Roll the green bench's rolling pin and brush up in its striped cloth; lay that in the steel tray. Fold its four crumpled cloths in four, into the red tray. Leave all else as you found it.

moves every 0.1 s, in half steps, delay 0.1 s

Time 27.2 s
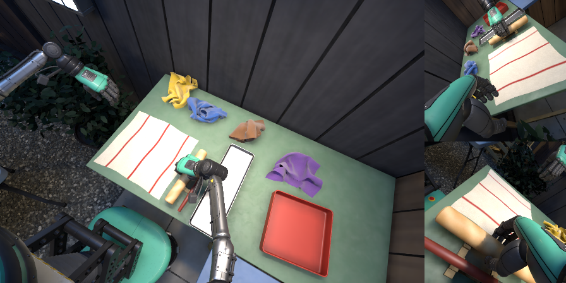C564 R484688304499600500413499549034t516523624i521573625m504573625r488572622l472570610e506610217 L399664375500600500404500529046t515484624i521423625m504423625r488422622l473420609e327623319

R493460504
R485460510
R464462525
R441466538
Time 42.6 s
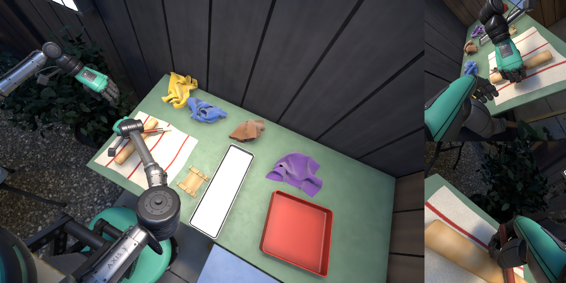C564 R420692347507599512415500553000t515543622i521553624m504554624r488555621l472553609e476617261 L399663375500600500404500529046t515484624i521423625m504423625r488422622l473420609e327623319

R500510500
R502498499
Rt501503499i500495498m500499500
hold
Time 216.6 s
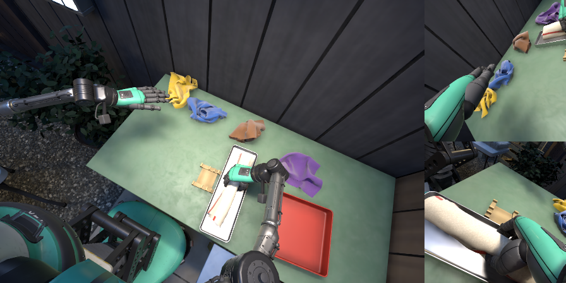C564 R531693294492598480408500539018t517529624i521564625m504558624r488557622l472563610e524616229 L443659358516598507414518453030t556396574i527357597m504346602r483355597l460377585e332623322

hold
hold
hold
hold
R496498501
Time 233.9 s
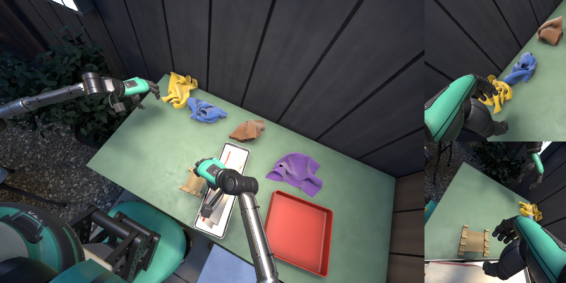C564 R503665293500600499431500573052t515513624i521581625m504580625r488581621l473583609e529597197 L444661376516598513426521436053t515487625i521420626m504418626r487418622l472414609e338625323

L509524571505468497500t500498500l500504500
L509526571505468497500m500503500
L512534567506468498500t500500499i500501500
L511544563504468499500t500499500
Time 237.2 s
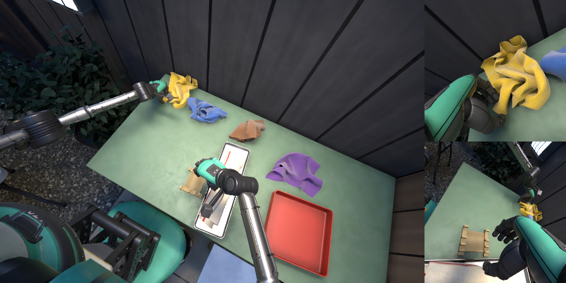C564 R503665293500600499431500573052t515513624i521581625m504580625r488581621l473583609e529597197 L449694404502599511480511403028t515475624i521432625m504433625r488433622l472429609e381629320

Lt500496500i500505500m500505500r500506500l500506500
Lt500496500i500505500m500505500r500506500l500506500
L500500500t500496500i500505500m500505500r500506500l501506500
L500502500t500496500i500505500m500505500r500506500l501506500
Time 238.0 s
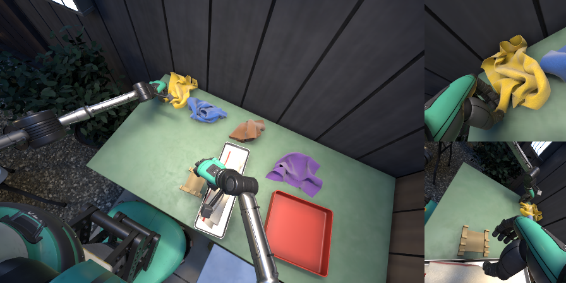C564 R503665293500600499431500573052t515513624i521581625m504580625r488581621l473583609e529597197 L449695404502599511480511403006t516466624i521445626m504445626r487448622l472444610e381629320

Lt500495500i500506499m500506500l500506500
Lt500494500i500505499m500506500
Lt500493500r500501500
Lt500495498i500503499m500503498
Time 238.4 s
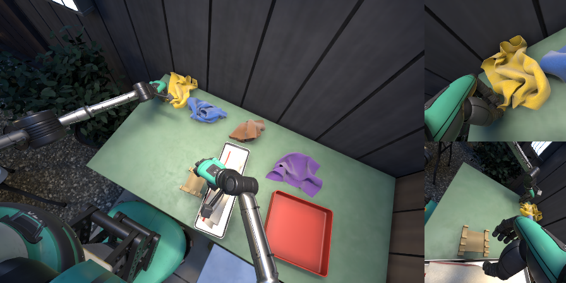C564 R503665293500600499431500573052t515513624i521581625m504580625r488581621l473583609e529597197 L449694404502599511480511403000t515464625i521449626m504450627r487452621l472451610e381629320

Lt500489496i499506498m500505497
Lt501484495i499508497m500506497
hold
hold
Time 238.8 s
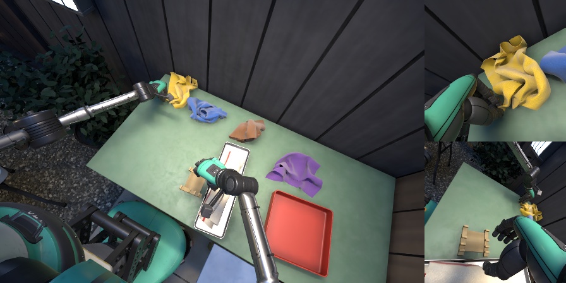C564 R503665293500600499431500573052t515513624i521581625m504580625r488581621l473583609e529597197 L450694404502599511480511403000t515464625i521450625m504451626r487453621l472452610e381629320

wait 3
R501496502499504503500 L497496499t502480492i498512495m501507496
R502490503496508505500 L497486499500502500500t502475490i498514494m501508496
R501486504493510507500 L496472498t502474490i498515494
R502482506492514510500 L497462495502502499500t503475490
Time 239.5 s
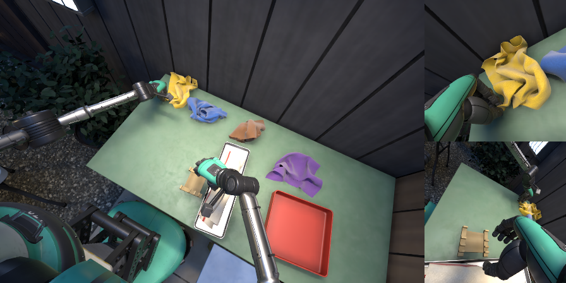C564 R504664293498600498433500574052t515513624i521581625m504580625r488581621l473583609e529597197 L449693404502599511480511403000t515462625i521449626m503452626r487453621l472452610e380629320

R504480507490518514500 L496454493502504499500m502507496
R506478508488520515500 L496446491502506499500
R504478509488522518500 L495442486503508498500
R504478509489524520500 L494442485506510498500
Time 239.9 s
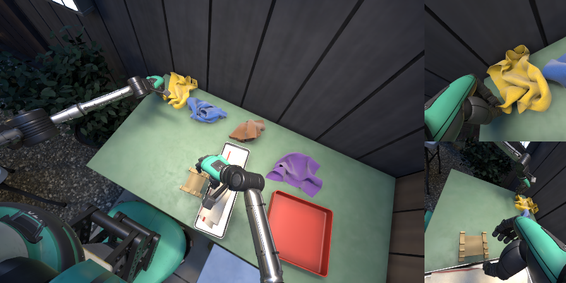C564 R504660295488599493442499582052t515513624i521581625m504580625r488581621l473583609e529597198 L448684403503599512477512403000t513461625i518448626m503452626r487453621l472452610e374630322

R502478511492524520500 L493442483508512497500
R502478511492524520500 L495440479508512497500
R503480512490524521500 L495440475508512497500
R503482512489524520500 L495438475508512497500e460492508
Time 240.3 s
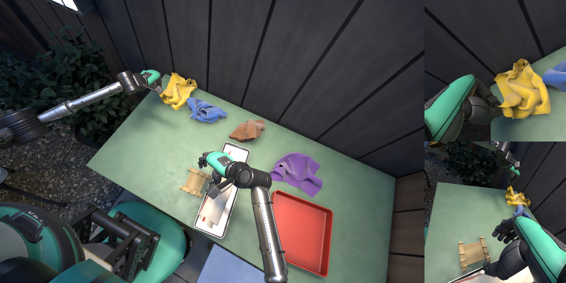C564 R504656297474596489455498589052t515513624i521581625m504580625r488581621l473583609e529597199 L448674400506598517471517406000t513461625i518448626m503452626r487453621l472452610e365631322

R502486511492522517500 L496444476508512497500
R500488510493520514500 L497450478506510498500
R500490507493516512500 L497462481503508498500
R500492507496510508500 L497472485502506499500
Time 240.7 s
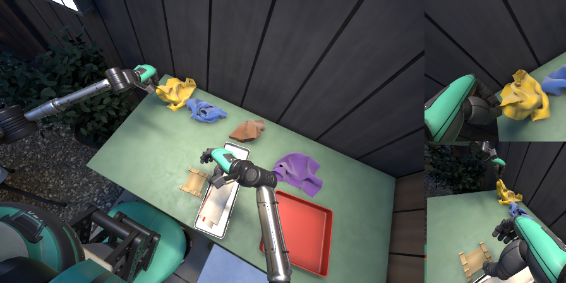C564 R504652299458590489473499596052t515513624i521581625m504580625r488581621l473583609e529598199 L447660394509597522463524410000t513461625i518448626m503452626r487453621l472452610e357630323

R501496504498506504500 L500486493
hold
L502500499500500500500
R501500497
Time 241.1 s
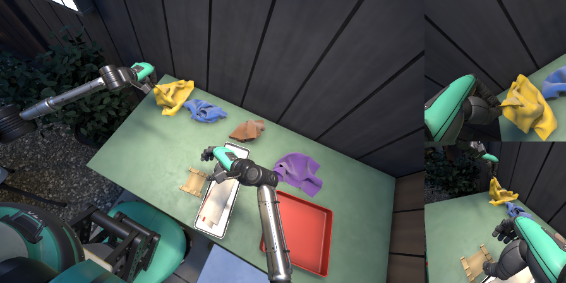C564 R504651300454588489478500597052t515513624i521581625m504580625r488581621l473583609e529598199 L447657393510597523461525411000t513461625i518448626m503452626r487453621l472452610e355629324

hold
hold
hold
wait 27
R499498503501504504500 L498488494502502499500
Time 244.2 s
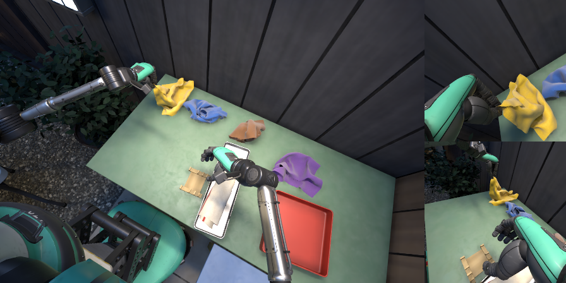C564 R504651300454588489478500597052t515513624i521581625m504580625r488581621l473583609e529598199 L447657392510597523461525412000t513461625i517448626m503452626r487453621l472452610e355630324

R500498507500508507500 L497474485503506498500
R501496509500514510500 L498458475505510497500
R501494512500518514500 L498446468507512496500
R500494514500522517500 L497432461510514493500
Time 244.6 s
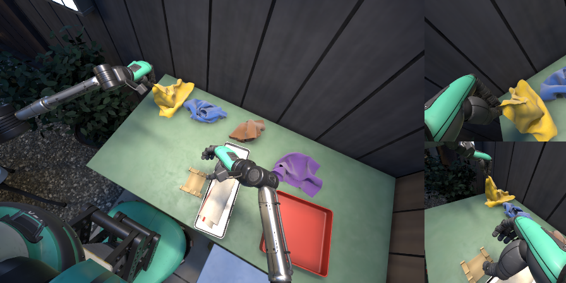C564 R504651302449586493485499599052t515513624i521581625m504580625r488581621l473583609e529598199 L447651389513596525457529414000t513461625i517448626m503452626r487453621l472452610e353629324

R500496517499524520500 L497426456510518493500
R498496518499526520500 L498426458510520493500e466482506
R499496520500528522500 L499426460510518493500e468478507
R498498518500528522500 L499428462512518492500
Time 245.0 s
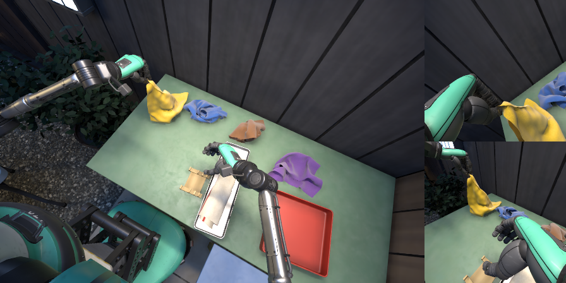C564 R504649305438579501500499600052t515513624i521581625m504580625r488581621l473583609e529598198 L446637381520593530450536422000t513461625i517448626m503452626r487453621l472452610e346627324

R498500518502526521500 L500430464510518493500
R495502518505526521500 L501434466508516494500
R495502518506526520500 L503434469507516493500
R495502518507526522500 L503436472509516492500
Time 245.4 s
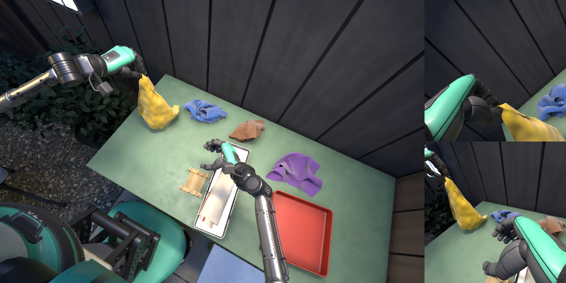C564 R503649310427566517521498598052t515513624i521581625m504580625r488581621l473583609e528598197 L447621373529589534442545432000t513461625i517449626m503452626r487453621l472452610e341623325

R494502519507526522500 L503438472509514492500
R491502518507526522500 L503438472506514491500
R492502517508526519500 L504442473506514491500
R492502517508524519500 L503446479507514493500
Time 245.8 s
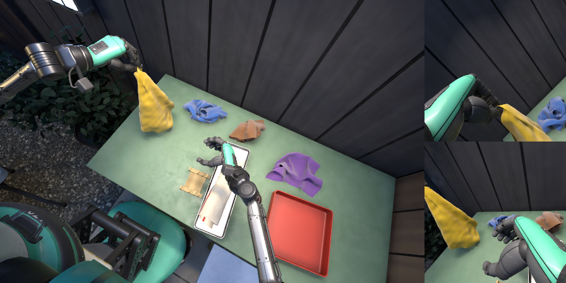C564 R501649315423553534539498592052t515513624i521581625m504580625r488581621l473583609e528599195 L448608367538585535438552441000t513461625i517449626m503452626r487453621l472452610e339620326

R491502516507520517500 L504456481505512494500
R493502512503514512500 L503466486504508495500
R496502508503510508500 L503478491502506496500
L502488496502504499500
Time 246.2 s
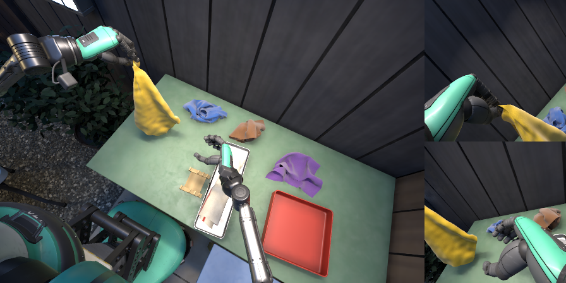C564 R500649318423544546551499586052t515513624i521581625m504580625r488581621l473583609e527602195 L449600363544582536436557448000t513461625i517449626m503452626r487453621l472452610e339618327

R498500501501502502500
hold
hold
hold
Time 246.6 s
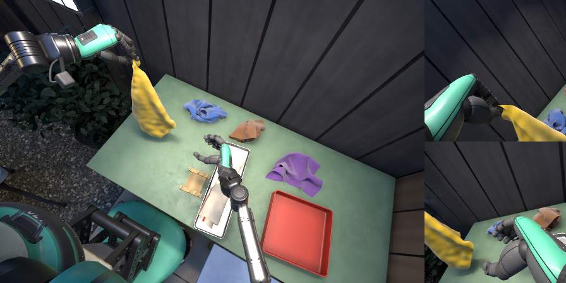C564 R500649318423543548552499585052t515513624i521581625m504580625r488581621l473583609e527603195 L449599363545582536436557449000t513461625i517449626m503452626r487453621l472452610e339618327

hold
hold
hold
hold
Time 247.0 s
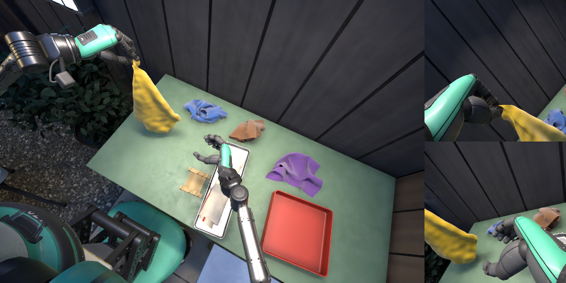C564 R500649318423543548552499585052t515513624i521581625m504580625r488581621l473583609e527603195 L449599363545582535436557449000t513461625i517449626m503452626r487453621l472452610e339618327

hold
hold
hold
hold
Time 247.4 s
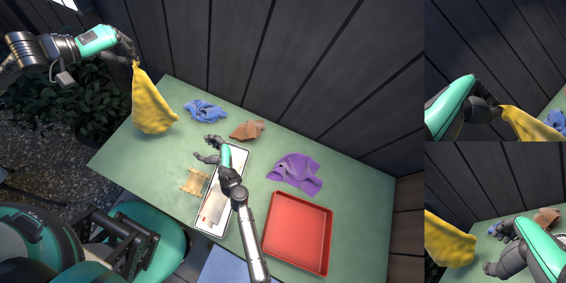C564 R500649318423543548552499585052t515513624i521581625m504580625r488581621l473583609e527603195 L449599363545582535436557449000t513461625i517449626m503452626r487453621l472452610e339618327

hold
hold
hold
hold
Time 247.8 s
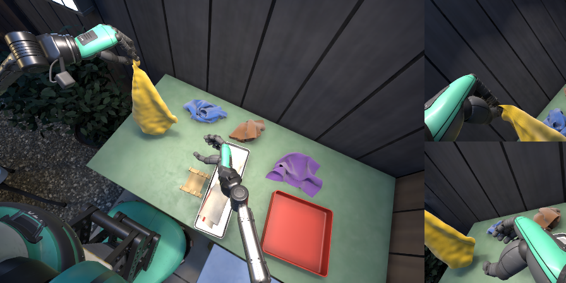C564 R500649318423543548552499585052t515513624i521581625m504580625r488581621l473583609e527603195 L449599363545582535436557449000t513461625i517449626m503452626r487453621l472452610e339618327

hold
hold
hold
hold
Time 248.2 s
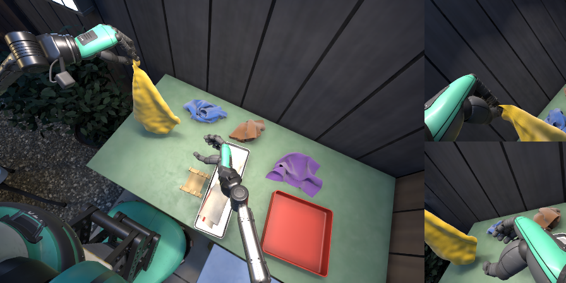C564 R500649318423543548552499585052t515513624i521581625m504580625r488581621l473583609e527603195 L449599363545582535436557449000t513461625i517449626m503452626r487453621l472452610e339618327

hold
hold
hold
hold
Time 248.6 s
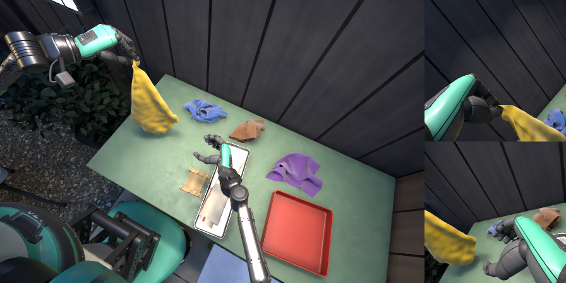C564 R500649318423543548552499585052t515513624i521581625m504580625r488581621l473583609e527603195 L449599363545582535436557449000t513461625i517449626m503452626r487453621l472452610e339618327

hold
hold
hold
hold
